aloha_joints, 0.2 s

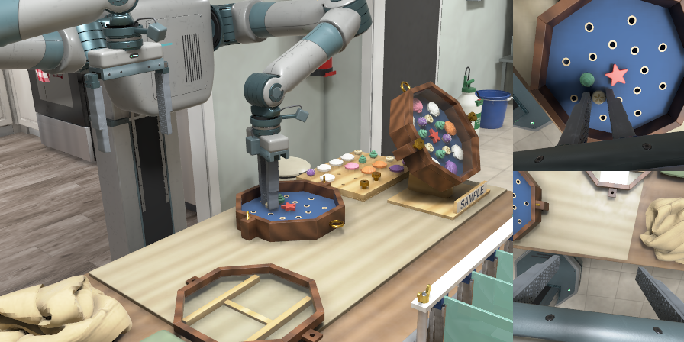R joints 112 69 -93 122 -74 100 -126, 463 -381 267, 0 0 -100, 0 -100 0, 128. L joints 97 4 -112 100 -87 67 -17, 510 -77 44, 0 0 -100, 93 -38 0, 25. Torso joints 656. Base. Camera 1359 -962 566, -66 66 -34, 72 69 -5
[1.694, 0.067, -1.959, 1.751, -1.517, 1.176, -0.305, 0.20, 1.953, 1.205, -1.626, 2.133, -1.295, 1.752, -2.192, 1.00, 0.656, 0.000, 0.000, 0.000]

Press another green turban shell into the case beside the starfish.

[1.728, 0.087, -1.934, 1.772, -1.485, 1.200, -0.331, 0.20, 1.952, 1.205, -1.626, 2.133, -1.295, 1.751, -2.192, 1.00, 0.656, 0.000, 0.000, 0.000]
